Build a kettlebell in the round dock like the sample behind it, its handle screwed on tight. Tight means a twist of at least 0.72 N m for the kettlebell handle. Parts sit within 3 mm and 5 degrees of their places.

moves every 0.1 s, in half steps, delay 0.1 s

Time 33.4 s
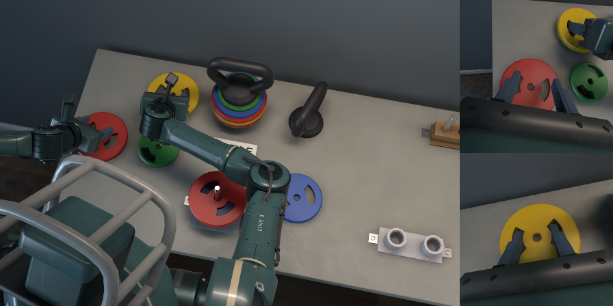C567 R464828431508567574599500489049e522779350 L422820404529577557589500454056e336753357

R505418428503464501500e586466477
R505420428503462501500e582462473
R505426428504462500500e577458471
R508428424504464500500e574458465
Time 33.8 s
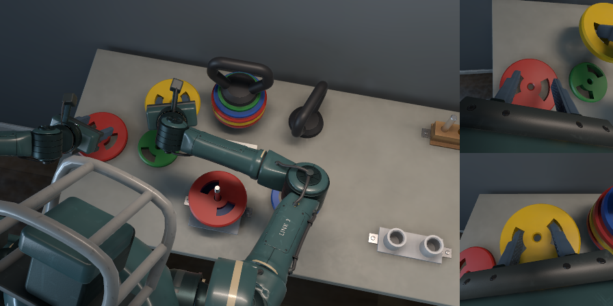C567 R465812414486567573598500519049e545770343 L422819404529577557589500454056e336753357

R514436422503464501500e573462457
R519442424503462503500e573460448
R526452425503462503500e573462437
R530456424504462500500e570460430
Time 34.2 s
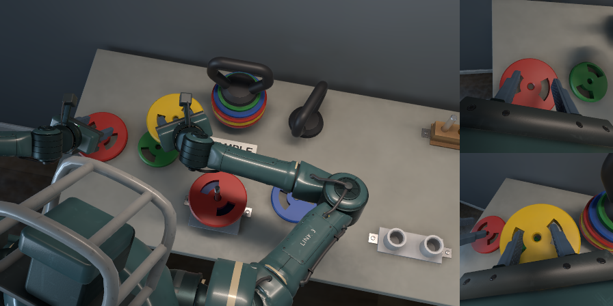C567 R469802396466567566589501546049e561762332 L422820404529577557589500454056e336753357

R536462423504464500500e568458420
R540468421503464501500e566462408
R546474421503462501500e558462398
R549480422503462503500e550464391
